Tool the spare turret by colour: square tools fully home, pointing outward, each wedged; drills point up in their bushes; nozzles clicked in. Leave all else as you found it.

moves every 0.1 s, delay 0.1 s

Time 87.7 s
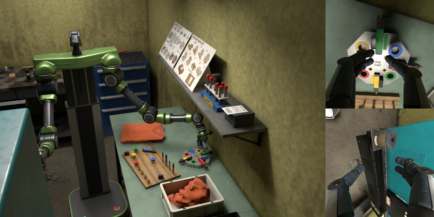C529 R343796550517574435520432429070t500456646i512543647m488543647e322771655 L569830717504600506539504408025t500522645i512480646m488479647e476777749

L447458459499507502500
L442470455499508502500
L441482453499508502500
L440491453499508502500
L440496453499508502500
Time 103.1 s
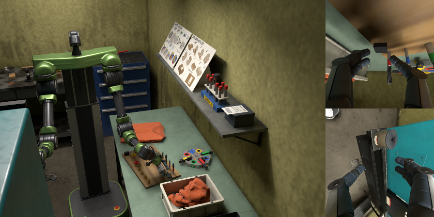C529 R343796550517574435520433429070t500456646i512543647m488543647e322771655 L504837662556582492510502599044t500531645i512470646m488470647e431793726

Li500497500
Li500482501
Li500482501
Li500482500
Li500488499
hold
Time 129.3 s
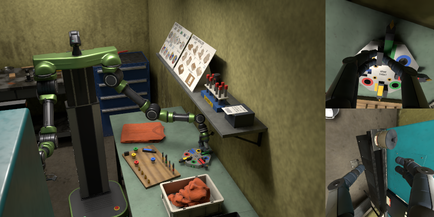C529 R343796550517574435520432429070t500456646i512543647m488543647e322771655 L573838725499600506542506409007t500513645i512488646m488488646e482772752

L499505501
hold
hold
Lt500488495
L498501501497500499500t500494498i500506498m500506498
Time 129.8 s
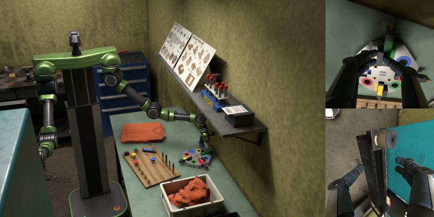C529 R343796550517574435520432429070t500456646i512543647m488543647e322771655 L574838725497600506542506409007t500513645i512488646m488488646e483770752

L498498501495500497500t500501500i500500501m500500501
L498495501495500497500t500502500i500498500m500498500
L498492501t500503500i500497500m500497500
L499488500i500498499
L499486498
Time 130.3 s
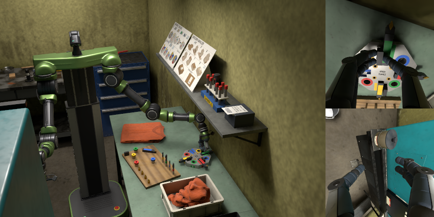C529 R343796550517574435520433429070t500456646i512543647m488543647e322771655 L574838725500600501542501409012t500515645i512486647m488485647e481773753

L500489495i500499500
L502493493t500501500
L503498492
L502501492i500499500m500499500
L500504495
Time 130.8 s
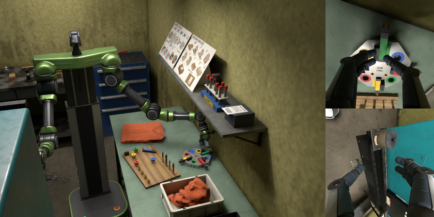C529 R343796550517574435520433429070t500456646i512543647m488543647e322771655 L575834722500600500542500409015t500517645i512484646m488484647e482772752

L499505498
L497509500
L496512501
L494517502
L493520503i500497502
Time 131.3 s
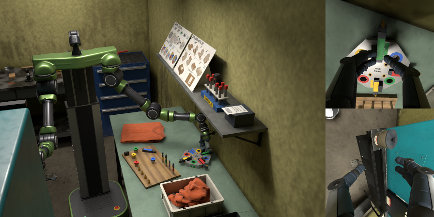C529 R343796550517574435520432429070t500456646i512543647m488543647e322771655 L575835721500600501542500409014t500517645i512486645m488486645e483771751

L492522503m500495503
L492523503i500492504
L492523502i500490506m500489506
L493523502i500487507m500486507
Li500485507m500484507
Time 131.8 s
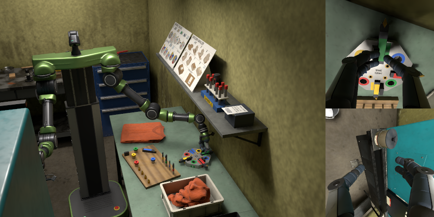C529 R342796550517574435520432429070t500456646i512543647m488543647e322771655 L574838722502600500542500409008t500517645i512492642m488492642e482771752

Li500482508m500482508
Li500481508m500480508
Li500479509m500478509
Li500477509m500476509
Li500476508m500475509
Li500475508m500474508
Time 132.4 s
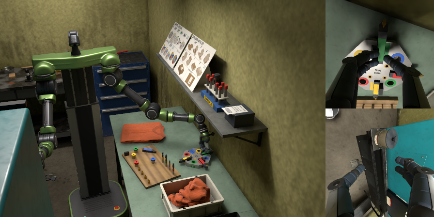C529 R342797550517574435519432429070t500456646i512543647m488543647e322771655 L574837721502600500542499409009t500517645i512490644m488491643e482771751

Li500474508m500473508
Li500473508m500472508
Li500472507m500470508
L492522505i500471507m500470507
L494516504i500470507m500469507
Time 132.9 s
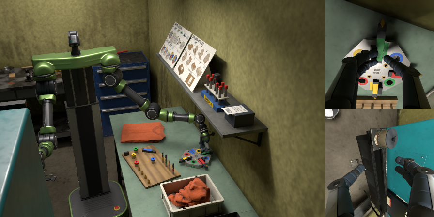C529 R342797550517574435519432429070t500456646i512543647m488543647e322771655 L575837720502600500542499409011t500517645i512488645m488488645e482771751

L496508503i500470507m500469507
L498500504i500470506m500469506
L499495503
L500495503i500485501m500485501
Li500515497m500515497
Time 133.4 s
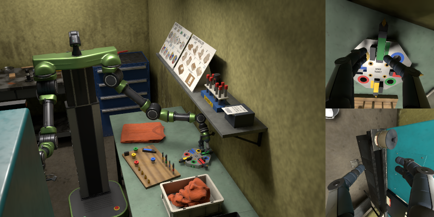C529 R343796550517574435520433429070t500456646i512543647m488543647e322771655 L575836721500600501542501409040t500517645i512460652m488459652e482771751

Li500523495m500523495
Li500521495m500522495
Li500511497m500512497
Li500505499
hold
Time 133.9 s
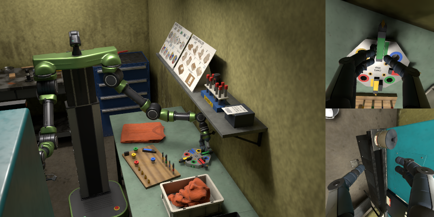C529 R343796550517574435520433429070t500456646i512543647m488543647e322771655 L575834721500600501542500409018t500517645i512482647m488482647e482771751

hold
hold
L494498501500501500500t500505500i500496500m500496500
L487499501500502500500t500506500i500494500m500494500
L473499503500505500500
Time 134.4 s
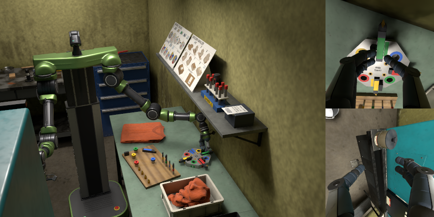C529 R343796550517574435520433429070t500456646i512543647m488543647e322771655 L574834721500600500541500409020t500519645i512482647m488482647e482771751

L458500505500508500500t500503500
L441499508500512500500
L429499509500514500500
L421499510500516501500
L418500510500516501500
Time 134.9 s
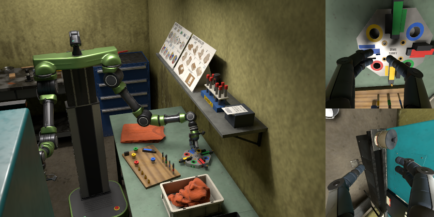C529 R343796550517574435520433429070t500456646i512543647m488543647e322771655 L552834724501600500527500404029t500524645i512478647m488477647e465787754

L417500510500516501500
L417500510500516501500
L417500510500517501500
L417500510500517501500
L418500510500517501500
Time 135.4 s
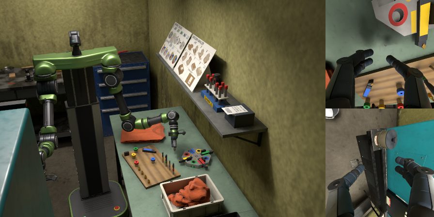C529 R343796550517574435520433429070t500456646i512543647m488543647e322771655 L516834728501600500502500400029t500524645i512478647m488477647e435800759

L420500510500516501500
L428501509500514501500
L440502508500512501500
L459506505500509501500
L476509504
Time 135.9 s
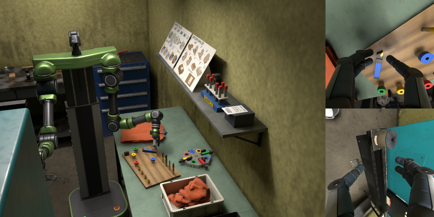C529 R343796550517574435520433429070t500456646i512543647m488543647e322771655 L484835732501600500480500402029t500524645i512478647m488477647e407803764

L490508502500502501500
hold
L499501501
hold
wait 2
L500500501
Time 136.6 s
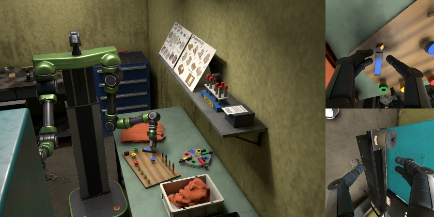C529 R343796550517574435520433429070t500456646i512543647m488543647e322771655 L480837732500600500477500403029t500524645i512478647m488477647e401802765

L501501501
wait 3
L500500501
R500498501
R500495501e500495499 Le500496500
R500491501e500491499 L500500501e499492500
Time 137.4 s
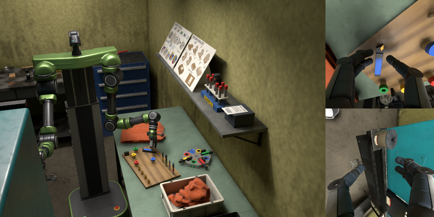C529 R343796550517574435520433429070t500456646i512543647m488543647e322771655 L480837732500600500477500403029t500524645i512478647m488477647e402802765

R499488501e500487499 Le498488500
R499486501e500485500 Le498485501
R499483501e500482500 L499501501e497483501
R500480501e500480499 Le497480501
R500478501e500477499 Le498478501
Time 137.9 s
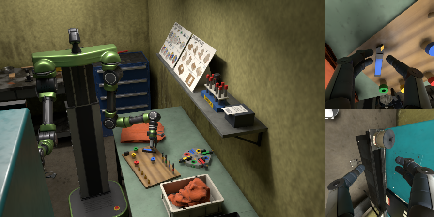C529 R343792550517574435520432429070t500456646i512543647m488543647e322766654 L480837732500600500477500403029t500524645i512478647m488477647e401797765

R500476502e500476499 L500500501e498476500
R500475502e500475499 Le499475500
R500474502e500474499 Le499475500
R499473501e500473499 Le500475500
R499473501e500473499 Le500475500
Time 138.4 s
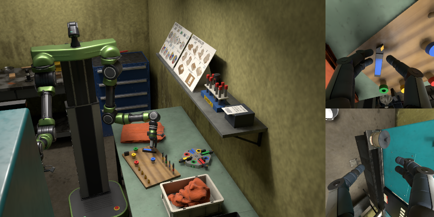C529 R343782550517574435520433429070t500456646i512543647m488543647e322756655 L480838732500600500477500403029t500524645i512478647m488477647e400786765

R499473501e500473499 Le501475500
R500474501e500474499 Le501475500
R500476501e500474499 Le502475500
R500478501e500476500 L500499501e503477500
R500481501e500479500 Le503480500
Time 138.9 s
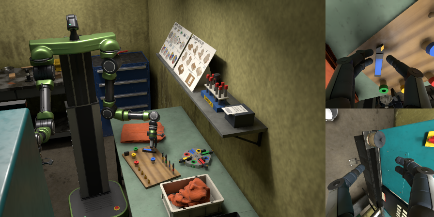C529 R343769550517574435520432429070t500456646i512543647m488543647e322744654 L480838732500600500477500403029t500524645i512478647m488477647e400775765

R500483501e500482499 Le503484500
R499486501e500486499 Le502487500
R499488501e500489499 L499498501
R499492502e500492499
R500495502
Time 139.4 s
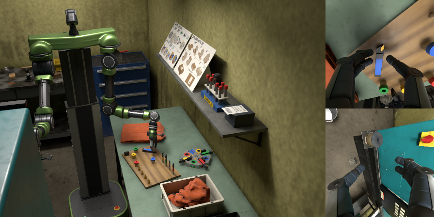C529 R343762550517574435520433429070t500456646i512543647m488543647e322737655 L480838732500600500477500403029t500524645i512478647m488477647e400768765

hold
hold
hold
L500502501
L499506501
L499510501
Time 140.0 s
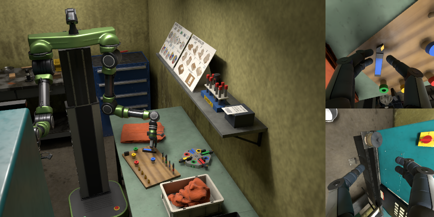C529 R343762550517574435520433429070t500456646i512543647m488543647e322736655 L480838732500600500477500403029t500524645i512478647m488477647e400767765

L500512501
L500511501
L500509501
hold
hold
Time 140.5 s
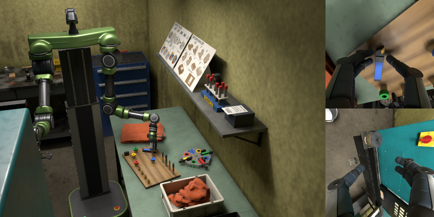C529 R343761550517574435520433429070t500456646i512543647m488543647e322736655 L480842733500600500477500403029t500524645i512478647m488477647e401767765

R499499501
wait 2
Lt500495500i500506500m500505500
hold
Lm500505500
Lt500495500i500506500m500505500
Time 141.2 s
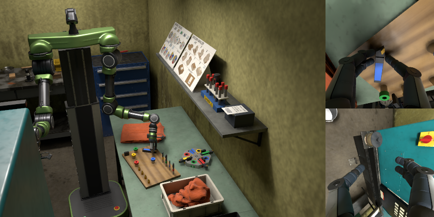C529 R343761550517574435520433429070t500456646i512543647m488543647e322736655 L480843733500600500477500403021t500520645i512482647m488481647e401767765

Li500506500m500505500
Lt500501500i500501500m500505500
Lt500495498i500505498m500503499
Lt500484494i500512495m500510496
L500496501t500475488i500519492m500517492
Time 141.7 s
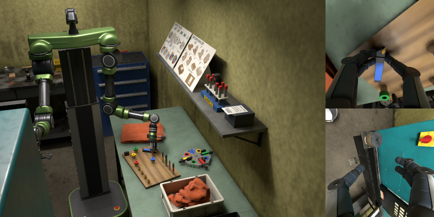C529 R343761550517574435520433429070t500456646i512543647m488543647e322736655 L480843733500600500477500403016t500519645i512485647m488485647e401767765

L500490501500501500500t500474487i500520491m500519492
L502481501499505499500i500522490m500520491
L506476502498511497500
L513478503498523492500
L519485505498536487500
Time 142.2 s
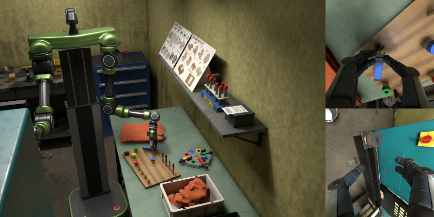C529 R343761550517574435520433429070t500456646i512543647m488543647e322736655 L481837733503600499469500405013t500516644i512485647m488485647e401767765

L526493505500548484500
L530497506503555484500
L533499506507558485500
L533499506510559486500
L533499505513559487500
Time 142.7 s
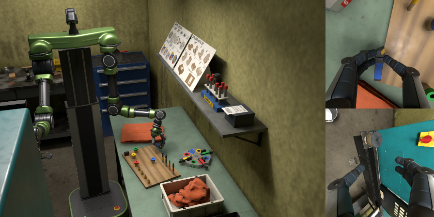C529 R343761550517574435520433429070t500456646i512543647m488543647e322736655 L495835735523597492413517453013t500516644i512485647m488485647e411768763

L533498505515559488500
L533498505517559491500
L534497505519559495500
L534497505520559498500
L535497505519559501500
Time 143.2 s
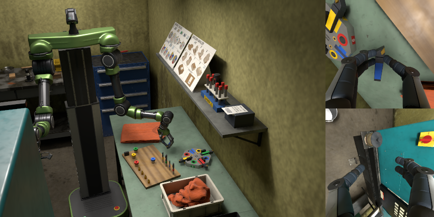C529 R343761550517574435520433429070t500456646i512543647m488543647e322736655 L510835737528595490415530544013t500516644i512485647m488485647e425767759

L535498505518559504500
L535498505516560506500
L535498505513561509500
L535498506510561511500
L535497506507561510500
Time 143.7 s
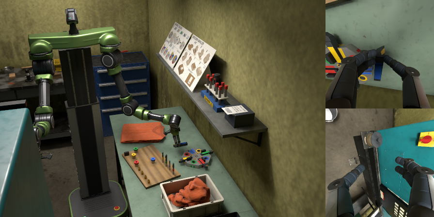C529 R343761550517574435520433429070t500456646i512543647m488543647e322736655 L524835739514599493477510597013t500516644i512485647m488485647e440763754

L535498507504562508500
L534498506500562503500
L533498506498560499500
L529500506497553497500t500477489m500521490
L524502505497544496500
